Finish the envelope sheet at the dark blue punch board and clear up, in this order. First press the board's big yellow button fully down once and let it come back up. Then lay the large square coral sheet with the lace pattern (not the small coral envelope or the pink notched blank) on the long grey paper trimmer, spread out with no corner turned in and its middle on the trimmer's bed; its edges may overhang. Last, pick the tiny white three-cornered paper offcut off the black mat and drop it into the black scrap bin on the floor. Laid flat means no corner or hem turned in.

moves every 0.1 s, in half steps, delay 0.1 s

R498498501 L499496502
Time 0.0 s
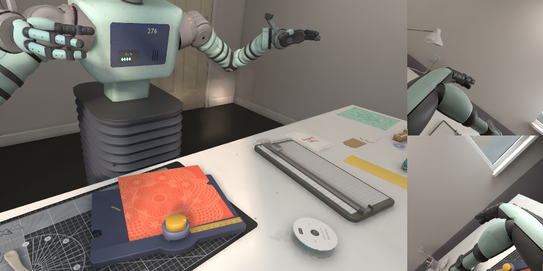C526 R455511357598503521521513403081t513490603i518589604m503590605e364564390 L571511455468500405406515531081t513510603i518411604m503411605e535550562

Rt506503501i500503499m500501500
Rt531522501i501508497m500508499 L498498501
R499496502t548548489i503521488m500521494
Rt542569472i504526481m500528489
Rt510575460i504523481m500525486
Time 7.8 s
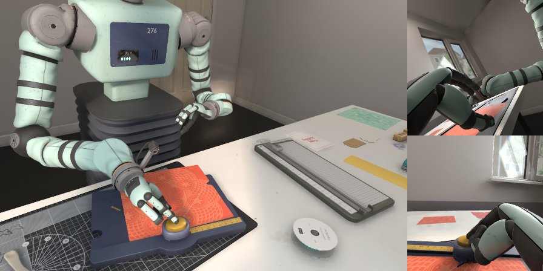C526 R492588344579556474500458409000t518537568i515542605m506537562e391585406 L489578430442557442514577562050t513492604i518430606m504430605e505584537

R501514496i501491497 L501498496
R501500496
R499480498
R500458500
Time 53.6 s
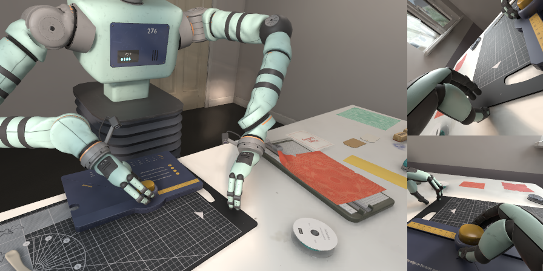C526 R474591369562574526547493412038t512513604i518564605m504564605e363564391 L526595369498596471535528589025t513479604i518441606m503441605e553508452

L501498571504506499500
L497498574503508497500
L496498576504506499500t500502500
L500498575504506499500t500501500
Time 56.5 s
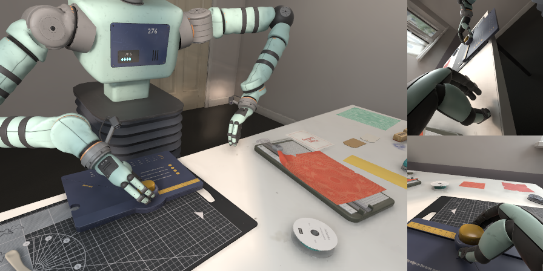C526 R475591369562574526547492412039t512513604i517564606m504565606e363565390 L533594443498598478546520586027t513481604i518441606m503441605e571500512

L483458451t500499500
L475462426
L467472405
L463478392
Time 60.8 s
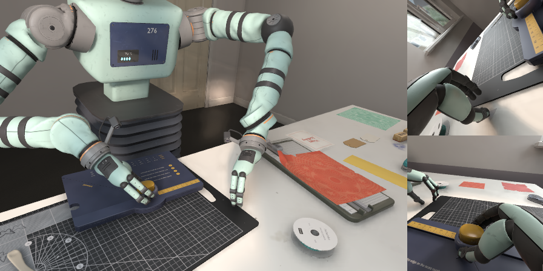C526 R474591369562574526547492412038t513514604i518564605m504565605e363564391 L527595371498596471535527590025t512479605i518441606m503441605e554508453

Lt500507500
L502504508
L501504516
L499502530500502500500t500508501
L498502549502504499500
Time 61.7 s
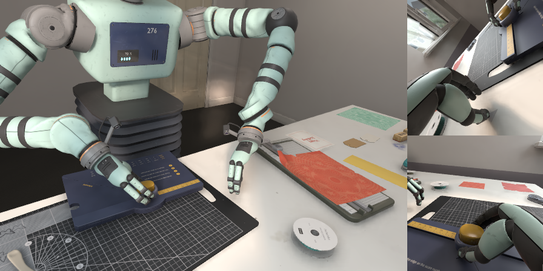C526 R474591369562574526547492412038t513514604i517564605m504565605e363564391 L527595386498596472538526589027t511481604i518441606m503441605e560503462

L504504576504506501500t503507501
L507504577504506499500
L509504579
L509504579502504499500
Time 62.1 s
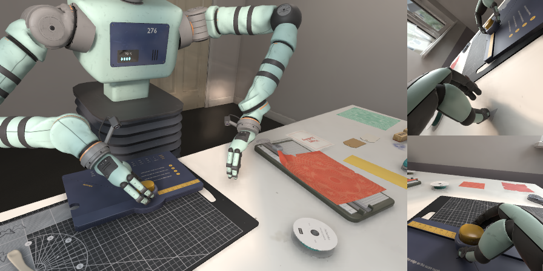C526 R474591369562574526547492412038t513514604i517564605m504565605e363564391 L528595402498597474541524588026t513480604i518441606m503441605e565500471

L509504579504506499500
L509504579t502507502
L509504579502504501500e523514575
L509504579502504501500e521520583
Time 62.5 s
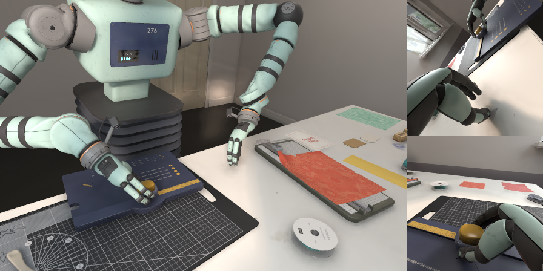C526 R474591369562574526547492412038t513514604i517564605m504565605e363564391 L530595416498597475543523587026t513479604i518441606m503441605e568499481

L509504579502504499500t501509501e516512581
Rt501524494i500484496m500493499 L507504571502504499500e510514574
Rt501526493i500483496m500492499 L506504561502504499500t501510501e506518575
Rt501527493i500482496 L503504551
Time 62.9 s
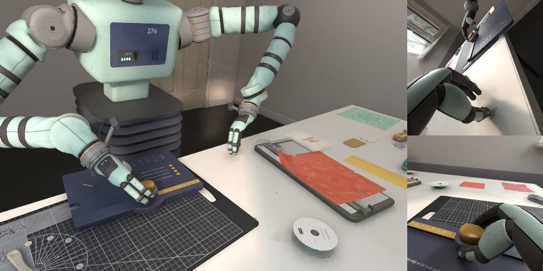C526 R474591369562574526547492412038t513514604i517564605m504565605e363565390 L532595432498597477545522586025t513478605i518441606m503441605e571500498

L501504544t501510501
Rt501520496i500487497m500494499 L498504536
Rt501522495i500485497 L499504532
Rt501525494i500483496m500493498 L499504525
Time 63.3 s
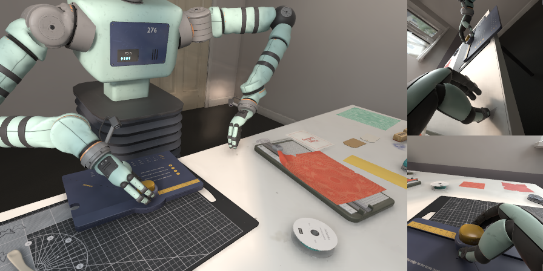C526 R475591369562574526547492412038t512514604i517564605m504565605e363564391 L532595440498597477546521586025t512479605i518441606m503441605e571501509

Rt502528492i500482495m500492498 L499504519
L500504513t502510500
hold
hold
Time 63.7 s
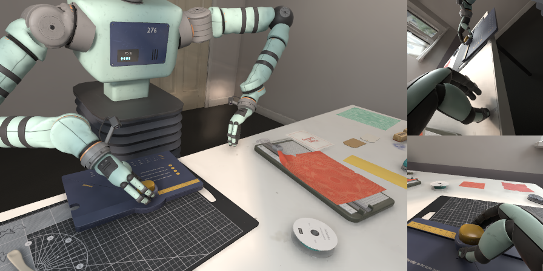C526 R474591369562574526547493412038t513514604i518564605m504565605e363564391 L533595444498597477546521586026t512479605i518441606m503441605e571501513

Lt503509501
hold
Rt502525493i499483496 L497504505
Rt501519496i499487497m500494499 L494504508
L491504511
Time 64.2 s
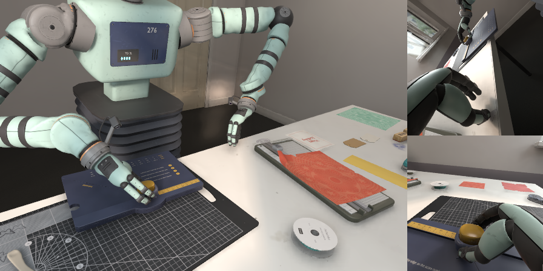C526 R475591369562574526547493412038t513513604i518564605m504565605e363564391 L532595445498597477547521586028t512482604i518441606m503441605e571501513

Rt501521495i499486497 L491504513501500502500t504507501
Rt502524495i499484497m500493499 L491504511t504507502
Rt502526493i500483496m500492498
Rt501520496i500486497m500494499 L495502506t505506502e501510510
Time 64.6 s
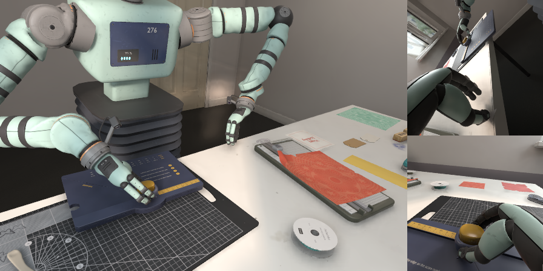C526 R474591369562574526547492412038t513514604i518564605m504565605e363564391 L531595446498597478547521586028t511482605i518441606m503441605e571501513

Rt501519496i500487497 L497498505t506506501e499510511
Rt501521496i499486497 L499490502t506505501e498500509
Rt502523495i499484497m499493499 L498478501e497492509
Rt502526493i499483496m499492498 L496474501t500498499
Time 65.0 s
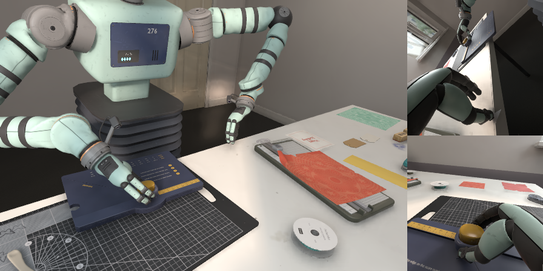C526 R475591369562574526547493412039t513513604i518564605m504565605e363565390 L531594446498597478546521586032t516486606i518441606m503441605e571501515

Rt502528492i499482495m500491498 L497480503t497495499
L498486501t497495499
Rt502526493i500483496m500492498
Rt502519496i500487497m500494499
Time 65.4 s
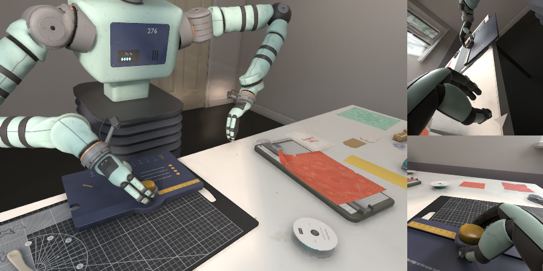C526 R475591369562574526547492412038t513514604i517564605m504565605e363564390 L531590446497597478546521586028t514482605i518441606m503441605e570498517

hold
Lt499498500i500503500m500501500
L499498502496494499500t499497499i500503499
L498498507491488498500t500487497i500510498m500504499
L497498511487480500500t500496500i500502500m500503500e499522523
L498500513484474501500t501492498i500506498m500503499e500530527
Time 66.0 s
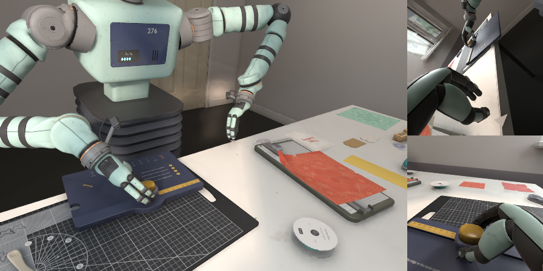C526 R475591369562574526547492412039t513513604i518564605m504565605e363565390 L531590447499596473541525588016t513474603i518448605m503444605e569500520

Rt501521495i500486497 L498500513479470500500t500504502i500498501m500500501e498530520
Re502494493 L496500514479468498500t500498500i500502500m500501500e501532510
Rt501520496 L496500514479468500500t501487495i499508497m500505498
Rt501519496i499487498 L496500514479470500500t500502500i500498500m500501500
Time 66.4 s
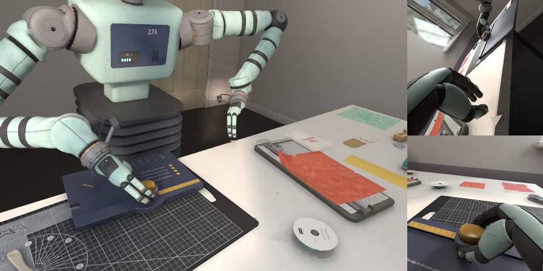C526 R475591369562574526547492412039t513513604i518564605m504565605e363564390 L531591449506592462523536590015t513474604i518448605m503445605e569505524

L496500514479470500500
L495500512479468500500
L497502511479468498500
L498502513480468498500
